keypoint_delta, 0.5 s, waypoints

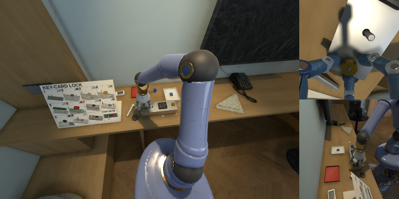R -40 622 438, 1 100 1, 3 1 -100, 35, tips 0 -26 146, 22 13 146, -23 13 146. Camera 701, 0 78 63, 100 0 0

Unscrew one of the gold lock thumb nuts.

R498500498553499476447501525t500499500i501500500m500500500
